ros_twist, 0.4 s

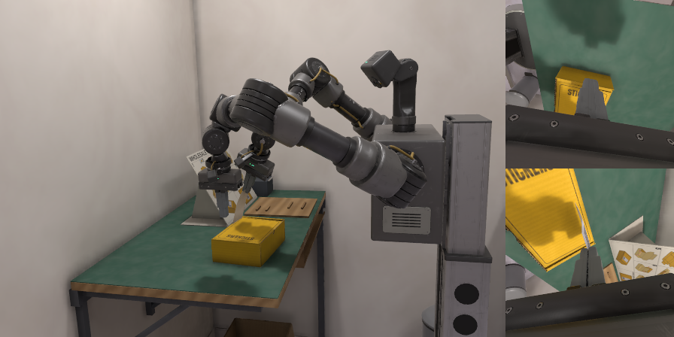R 521 -6 198, 39 -30 -87, 89 -11 44, 0. L 525 210 182, -2 -11 -99, 100 -10 -1, 0. Base. Camera 98 1395 553, 27 -94 -20, -96 -27 -4

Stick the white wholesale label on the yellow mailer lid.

right_twist: {linear: {x: 0.002, y: 0.013, z: -0.005}, angular: {x: 0.00, y: 0.00, z: 0.00}}
right_gripper: {position: 0.000}
left_twist: {linear: {x: 0.000, y: 0.001, z: 0.000}, angular: {x: 0.00, y: 0.00, z: 0.00}}
left_gripper: {position: 0.000}
cmd_vel: {linear: {x: 0.000, y: 0.000}, angular: {z: 0.000}}
